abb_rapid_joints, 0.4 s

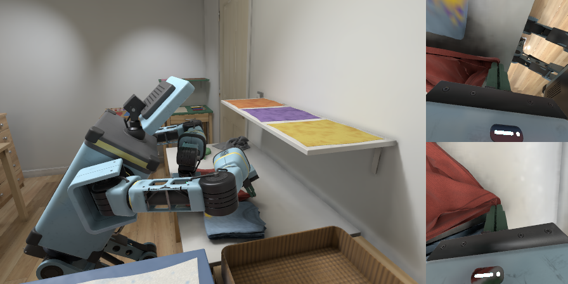R joints 136 32 -99 105 -108 73 -9, 602 -112 54, 47 6 -88, 88 -10 46, 2. L joints 134 -7 -89 102 105 -97 16, 325 -82 53, -4 18 -98, -100 6 5, 2. Torso joints 276. Base. Camera 234 -948 598, 22 92 -33, 97 -24 -1
T_ROB_R: MoveAbsJ [135.8,32.4,-99.0,104.8,-108.3,72.9,-8.7], vmax, fine, tool0;
T_ROB_R: g_MoveTo 1.8;
T_ROB_L: MoveAbsJ [134.2,-7.2,-89.0,102.2,104.5,-96.9,16.0], vmax, fine, tool0;
T_ROB_L: g_MoveTo 2.2;
Set_torso [276.5];
Set_base [0.0,0.0,0.0];

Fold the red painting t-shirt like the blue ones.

T_ROB_R: MoveAbsJ [134.2,32.3,-100.8,102.8,-108.8,70.2,-9.6], vmax, fine, tool0;
T_ROB_R: g_MoveTo 0.4;
T_ROB_L: MoveAbsJ [133.7,-8.1,-92.6,102.7,100.7,-94.0,16.5], vmax, fine, tool0;
T_ROB_L: g_MoveTo 4.1;
Set_torso [275.4];
Set_base [0.1,0.2,0.0];
